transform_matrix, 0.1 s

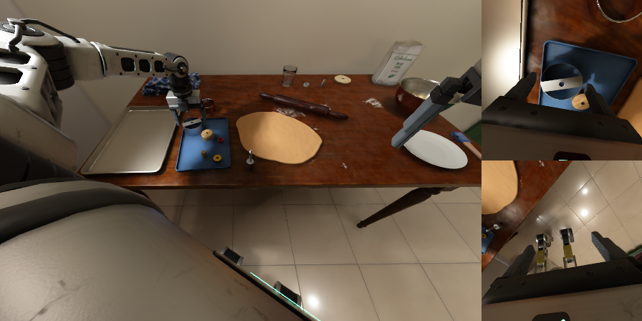R 378 -141 1054, 0 0 -100, 0 -100 0, 110. L 458 475 811, 0 0 -100, 56 -83 0, 93. Head 30 52. Camera 105 38 1222, 53 31 -78, 51 -86 0
right matrix: 1.000 0.000 -0.001 0.378 0.000 -1.000 0.000 -0.141 -0.001 0.000 -1.000 1.054; gripper: 0.110
left matrix: 0.829 0.559 0.002 0.458 0.559 -0.829 -0.001 0.475 0.001 0.002 -1.000 0.811; gripper: 0.093
head: 0.531 0.902

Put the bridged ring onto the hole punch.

right matrix: 1.000 0.000 -0.001 0.378 0.000 -1.000 0.001 -0.141 -0.001 -0.001 -1.000 1.054
left matrix: 0.829 0.559 0.003 0.458 0.559 -0.829 -0.001 0.475 0.002 0.002 -1.000 0.806
head: 0.528 0.902
